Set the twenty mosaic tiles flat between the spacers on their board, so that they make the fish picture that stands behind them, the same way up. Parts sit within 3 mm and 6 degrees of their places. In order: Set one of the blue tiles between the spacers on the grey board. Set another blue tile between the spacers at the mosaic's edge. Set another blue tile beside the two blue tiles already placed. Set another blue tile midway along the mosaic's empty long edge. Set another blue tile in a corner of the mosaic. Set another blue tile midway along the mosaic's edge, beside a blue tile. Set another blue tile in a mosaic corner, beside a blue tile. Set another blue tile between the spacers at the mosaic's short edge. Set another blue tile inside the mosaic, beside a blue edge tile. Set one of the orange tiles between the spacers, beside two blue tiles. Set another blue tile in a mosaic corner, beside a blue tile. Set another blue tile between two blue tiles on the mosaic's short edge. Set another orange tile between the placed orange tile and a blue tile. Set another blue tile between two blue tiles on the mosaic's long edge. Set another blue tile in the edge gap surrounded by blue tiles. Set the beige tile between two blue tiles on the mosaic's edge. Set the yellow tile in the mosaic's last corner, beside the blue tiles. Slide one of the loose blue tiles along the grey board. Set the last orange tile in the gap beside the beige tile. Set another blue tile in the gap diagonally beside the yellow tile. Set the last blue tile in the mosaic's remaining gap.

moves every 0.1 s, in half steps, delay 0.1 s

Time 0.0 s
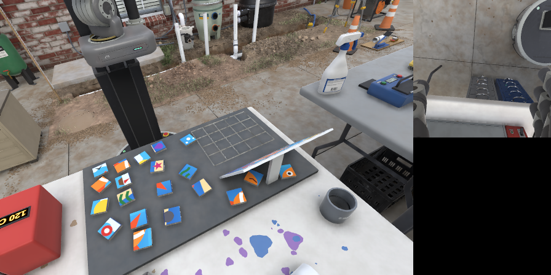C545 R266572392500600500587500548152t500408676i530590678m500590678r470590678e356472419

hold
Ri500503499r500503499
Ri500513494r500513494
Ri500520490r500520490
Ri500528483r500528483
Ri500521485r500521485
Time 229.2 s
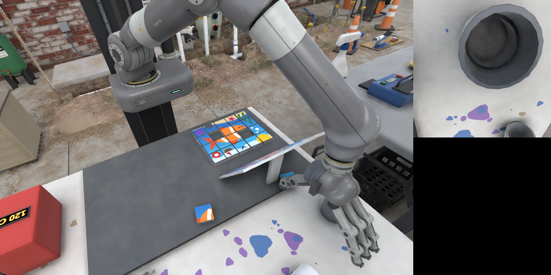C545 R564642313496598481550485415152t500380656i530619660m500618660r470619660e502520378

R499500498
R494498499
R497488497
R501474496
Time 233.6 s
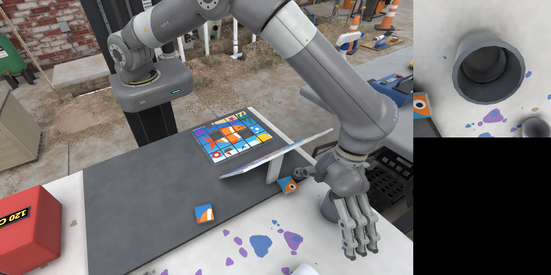C545 R568640317491598483526486404152t500380656i530619660m500618660r470619660e507523382

R509450480
R506466485
R501488494
hold
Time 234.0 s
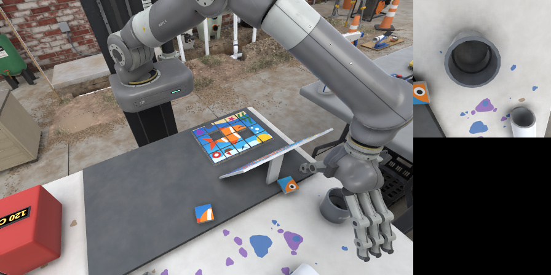C545 R570632314491598483526486404152t500380656i530619660m500618660r470619660e506522381

hold
R492490506500506502500
R485480511499514504500
R483476512499516504500
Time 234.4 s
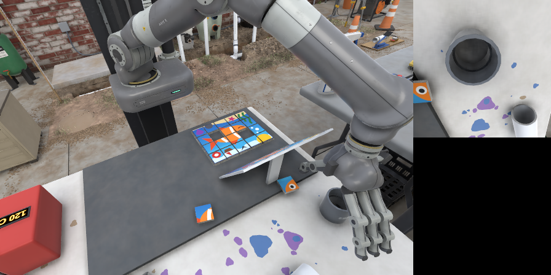C545 R569630315490598483523486404152t500380656i530619660m500618660r470619660e506521382

R485478511501514504500
R490486506501508502500
hold
hold
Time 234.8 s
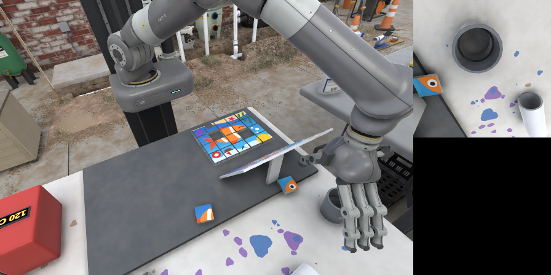C545 R566626316486598484515486402152t500380656i530619660m500618660r470619660e505518384

hold
Rt500502502m500499501
Rt500508507i500502499m500493506r500502499
Rt500517514i500504498m500483512r500501500
Rt500523517i500501501m500476515r500504498
Rt500521514i500504498m500479512
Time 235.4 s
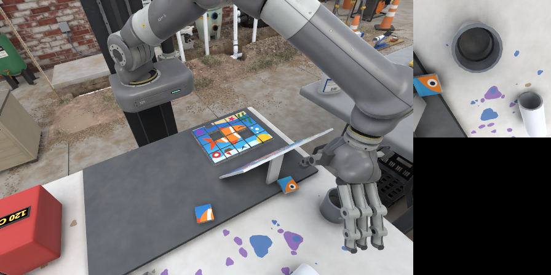C545 R566627316486598484515486402152t500386661i530621659m500612666r470620659e505518384

Ri500502499r500503498
hold
Rt500503502
hold
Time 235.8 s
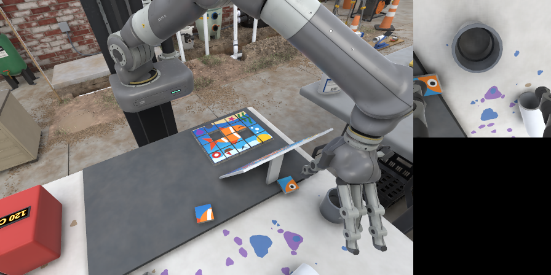C545 R566627316486598484515486402152t500406675i530624657m500591677r470624657e505518384

Rt500510501m500490501
R498500501500502500500t500513500m500487500
R497500503502504500500t500511500m500488500
R497498503502504500500t500509499m500489499
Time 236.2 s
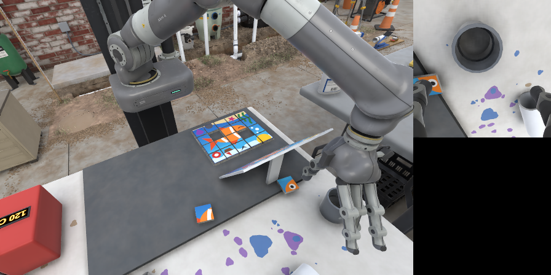C545 R566627316486598484514486402144t500415677i530624657m500582679r470624657e505518384

R497500503501504502500t500508500m500489500
R497500505503506503500t500507500m500488500
R497500505504506501500t500507500m500488500
R495500505504506501500t500507499m500488500
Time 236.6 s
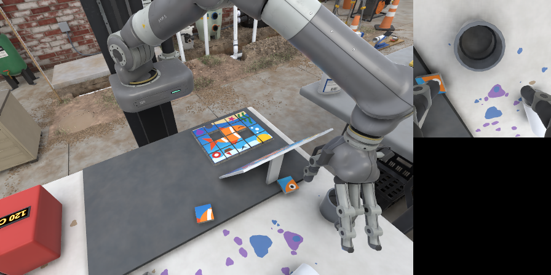C545 R565627318484598487511489401120t500425676i530624657m500568678r470624657e506519384

R494500507504508501500t500507499m500488500
R496502507504510501500t500508499m500488500
R496504509503512503500t500509500m500488497
R494504509503514503500t500510500m500488492
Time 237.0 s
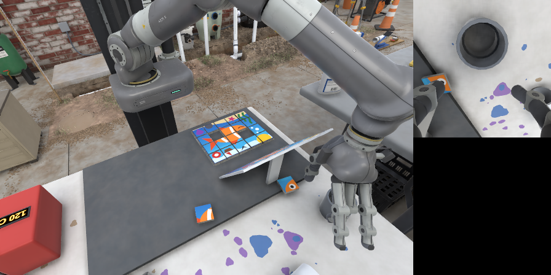C545 R564627319483598491505491400097t500433676i530624657m500553678r470624657e506519383

R496504509503514503500t500510500m500487486
R494504509505514503500t500510500m500495492
R493504511505516503500t500510500m500496493
R493506511505520503500t500511496m500498496
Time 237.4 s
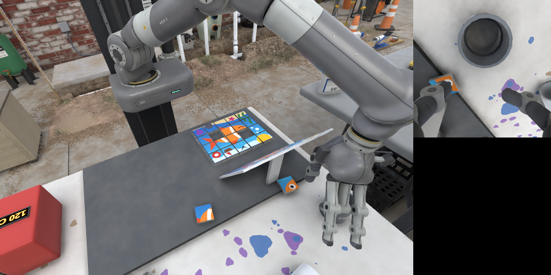C545 R563628321480598496494494400071t500444676i530624657m500537666r470624657e507522383

R493508511505520503500t500512490m500498496
R491508510505522503500t500512485
R493508511507524504500t500509493m500497498r500500501
R493510511507524504500t500506501i500495504m500489496r500497503
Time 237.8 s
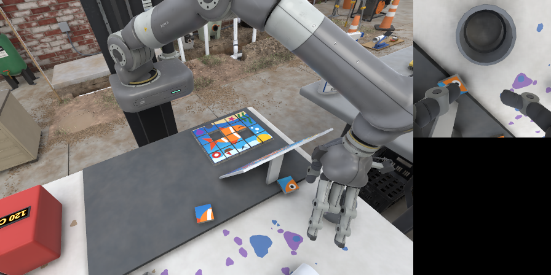C545 R561629324477597503478498402054t500458667i530624657m500535662r470624657e508524381

R493512513507522504500t500498502i500500499m500501500r500501500
R493508513505522505500t500500495r500501499
R493508513505524505500i500503497m500506502
R493512513507524504500t500500495i500502499
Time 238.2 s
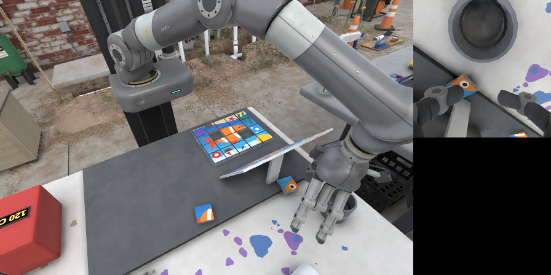C545 R560631327475596512461501408047t500463664i530623658m500533661r470624657e508528380

R491512510507526504500i500500501
R491510512507526506500i500500501
R492510515506526508500
R493510513506526508500
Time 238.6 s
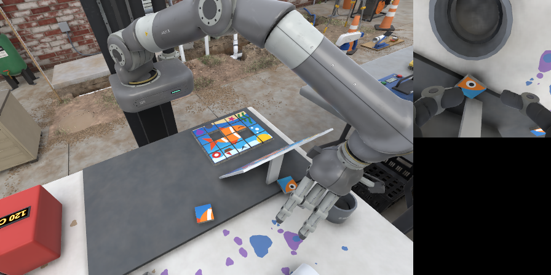C545 R558634330475594522443504418049t500463659i530625657m500535661r470625657e508531377

R493510513506526508500
R492510515506526510500
R492512515506528510500i500502498
R493512513506528510500
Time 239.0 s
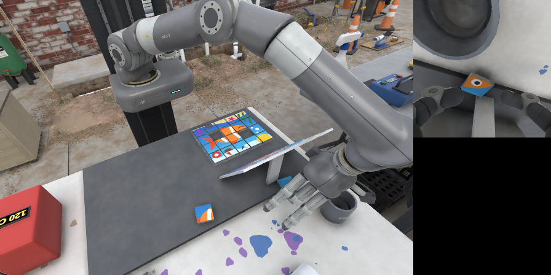C545 R556636333474591531427503432050t500462659i530623658m500535661r470625657e509535376

R491512512506526508500
R493510513506524508500
R491508512506522508500
R493510513504520507500
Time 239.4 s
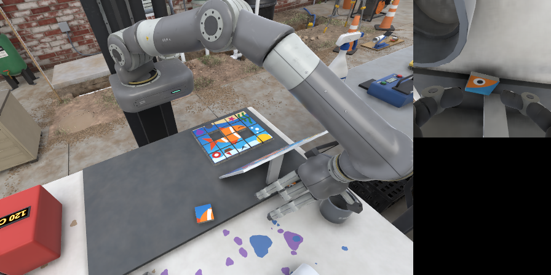C545 R555638336476588540414500448050t500462659i530623659m500535661r470625657e508539374

R493510513504520507500
R493508513503516505500
R493506511503514503500
R493506511501514502500
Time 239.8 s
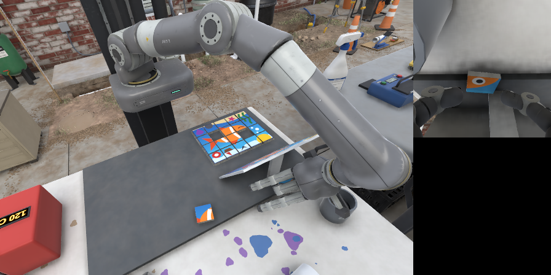C545 R553641339478586547408497462050t500462659i530623659m500535661r470625657e508539373

R496506507501510502500
hold
hold
R498498500500500500500
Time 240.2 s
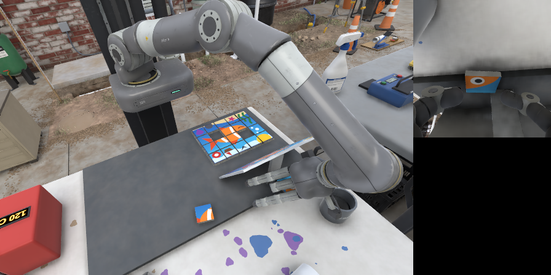C545 R552642341480585549405496468050t500462659i530623659m500535661r470625657e508538373

hold
R500500500
hold
R500504500
R500508500
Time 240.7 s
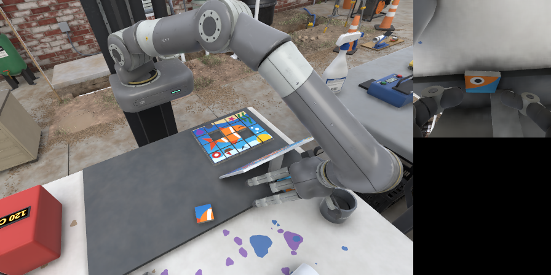C545 R552642341480585549405496468050t500462659i530623659m500535661r470625657e508539373

R500512500
R500512500
R500510500
R500506500
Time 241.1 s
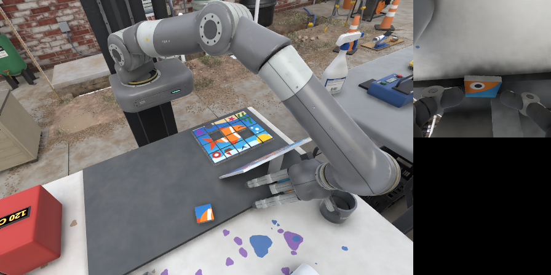C545 R552644341480585549405496468050t500462659i530623659m500535661r470625657e508540372

hold
hold
Rt500504499i500502498m500496499
Rt500505499m500495499
hold
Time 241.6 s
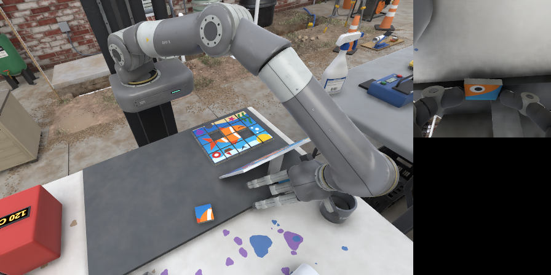C545 R552645341480585549405496468046t500464659i530623659m500534661r470625657e508541372

Rm500494499
Rt500504499m500494499
Ri500502498m500498499r500499501
Rt500504499i500499500m500498499r500495505
Ri500498502r500493506
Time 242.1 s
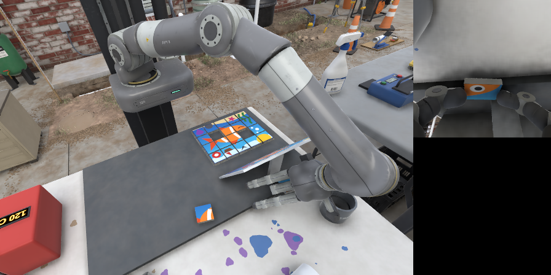C545 R552645341480585549405496468040t500467658i530621660m500530660r470624658e508540372

Ri500498502r500493506
R500502500500502500500i500499501
Ri500498501r500496503
hold
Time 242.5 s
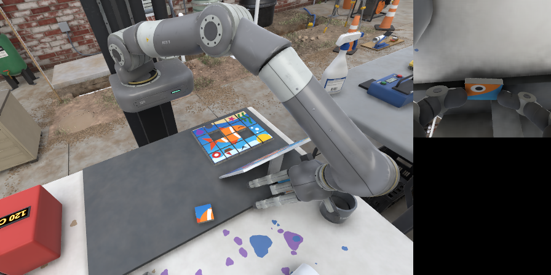C545 R552645341480585549405495469040t500468658i530620661m500531660r470617663e508541372

hold
R498484500i500494504r500498501
R499470498i500493505r500498501
R494476484500496500500
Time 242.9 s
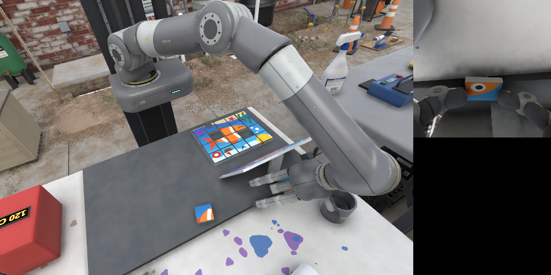C545 R552642340480585549405495469039t500468658i530616664m500531661r470614666e508540373

R485492468498490500500
R467502457498490500500r500499501
R445500454498492500500
R430500456498494500500
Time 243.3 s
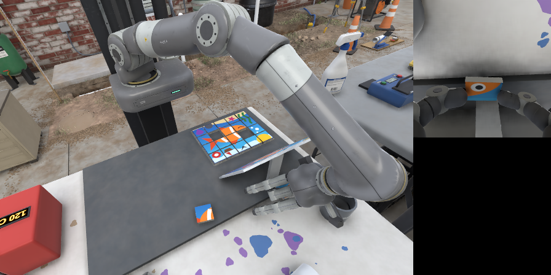C545 R547641333477585547407495463039t500468658i530612666m500531661r470613666e506539370

R425500461498496500500
R418500464496500501500
R412498464
R411496468498502500500
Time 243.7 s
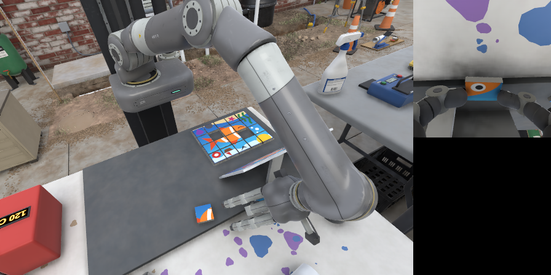C545 R529641324476586544408495462039t500468658i530612666m500531661r470612667e501533367

R412498472498504500500
R418498480496506501500
R423496485496506501500
R419492493498506501500
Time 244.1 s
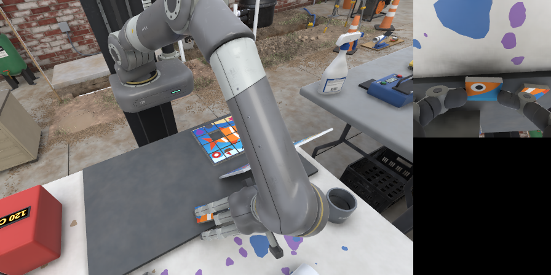C545 R510640319479588543406494465039t500468658i530612666m500531661r470612667e494525364

R414492500498506501500
R414488514496504501500
R416486531496504501500
R422484549496502501500
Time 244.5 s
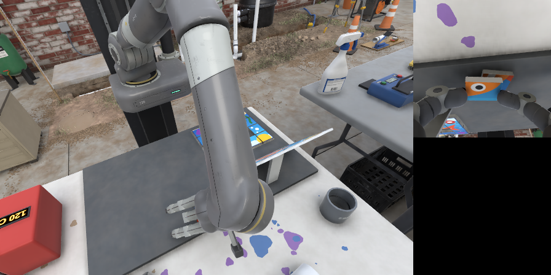C545 R491638320480589542405493469039t500468658i530612666m500531661r470612667e488516365

R433486564496500501500
R450490572498498501500
R466496574498496501500e485454537
R479502579498496501500
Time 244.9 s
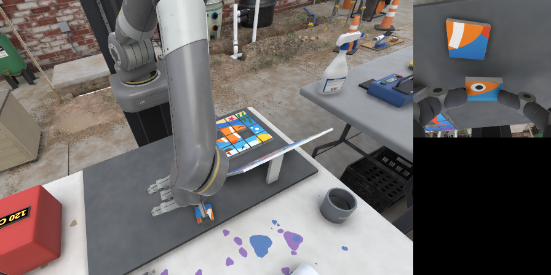C545 R478636335481590539405493470039t500468658i530612666m500531661r470612667e482502373

R486510585498496501500
R498520584498496501500
R511528575
R517530556
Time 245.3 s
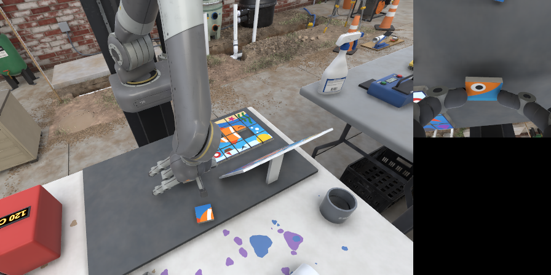C545 R476639353479591537406492467039t500468658i530612666m500531661r470612667e481495381

R518526537498502500500
R510514517498502500500
R503504505
hold
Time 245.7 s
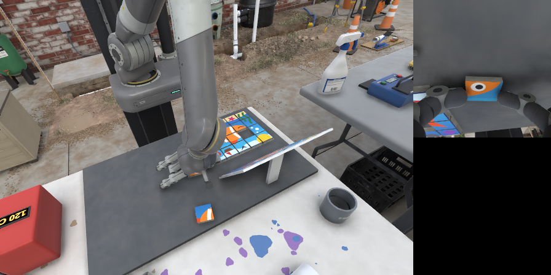C545 R478644360479591536406491468039t500468658i530612666m500531661r470612667e485496384

hold
Rt500501500m500497499
Rm500499500
Rt500499500m500501500
Rt500498500m500503500
Rt500496500m500504500
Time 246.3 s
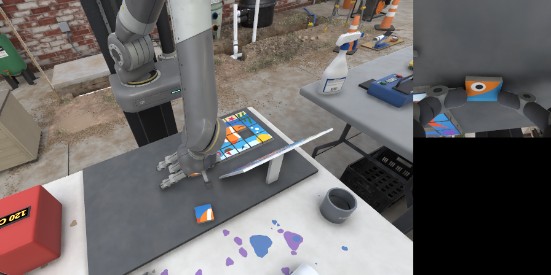C545 R479644360479591536406491468040t500468658i530612666m500531661r470612667e485496384

Rt500495501m500505501
Rm500503501
hold
hold
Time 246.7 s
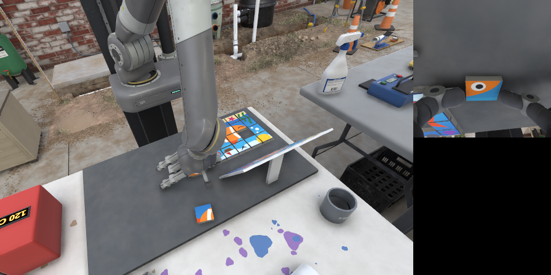C545 R479644360479591536406491468049t500463659i530612666m500536662r470612667e485496384

hold
R500484500
R500470500
R500476502493500496500i500505497r500505496
R500490502483500492500i500508494r500509493
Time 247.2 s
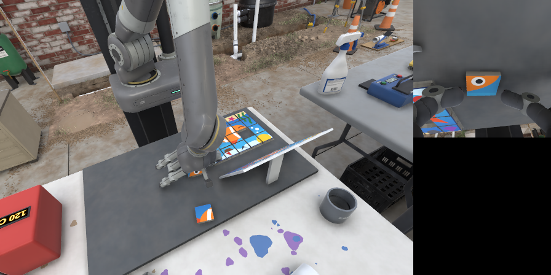C545 R479641360479591536406491468050t500463659i530612666m500536662r470612667e483493385

R498496501476500490500i500509493r500510492
R498496501470500487500i500507494r500508494
R498498501468500486500
R498498501470500487500i500503498r500502498
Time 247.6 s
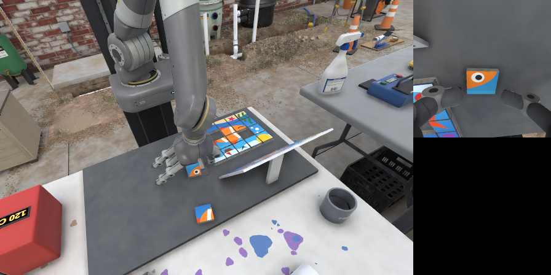C545 R479639359487597520405494469050t500463659i530622659m500536662r470622659e477486393

R498498501474500490500
R498498501480500491500r500501499
R500498500
hold
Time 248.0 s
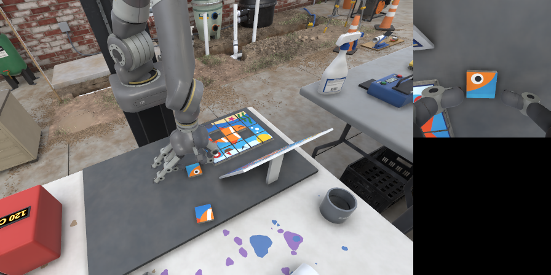C545 R478639359496600500405496470050t500463659i530625657m500536662r470624657e471480399

hold
hold
R500514500
R502526500
